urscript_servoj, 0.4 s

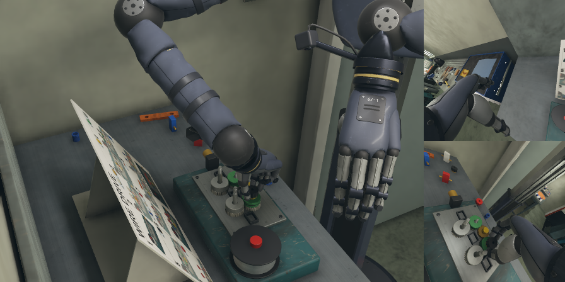R joints 56 58 -97 108 97 -75 -116, 280 -246 977, 0 1 -100, -94 33 0, 23, tips 15 27 125, 23 65 125, 6 65 126, -10 41 57, -22 41 52. L joints 94 7 -94 101 -123 89 -85, 502 -79 1239, 0 0 -100, -100 0 0, 96, tips 15 12 123, 21 -106 124, 4 -106 125, -13 -107 122, -28 -104 102. Torso joints 931. Camera 1074 -125 1739, -76 -20 -62, -26 97 0
servoj([0.9707, 1.0037, -1.6858, 1.8822, 1.6867, -1.3130, -2.0204]) # right
rq_move(194) # right
set_thumb([0.015, 0.027, 0.125]) # right
set_index([0.023, 0.065, 0.125]) # right
set_middle([0.006, 0.065, 0.126]) # right
set_ring([-0.010, 0.041, 0.057]) # right
set_little([-0.022, 0.041, 0.052]) # right
servoj([1.6435, 0.1277, -1.6361, 1.7704, -2.1554, 1.5563, -1.4753]) # left
rq_move(0) # left
set_thumb([0.015, 0.012, 0.123]) # left
set_index([0.021, -0.106, 0.124]) # left
set_middle([0.004, -0.106, 0.125]) # left
set_ring([-0.013, -0.107, 0.122]) # left
set_little([-0.028, -0.104, 0.102]) # left
set_torso([0.931])

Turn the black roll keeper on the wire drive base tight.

servoj([1.0755, 0.7957, -1.8620, 1.9519, 1.4031, -1.6185, -2.4324]) # right
rq_move(178) # right
set_thumb([0.015, 0.025, 0.125]) # right
set_index([0.023, 0.069, 0.125]) # right
set_middle([0.006, 0.069, 0.126]) # right
servoj([1.6431, 0.1252, -1.6369, 1.7713, -2.1562, 1.5581, -1.4725]) # left
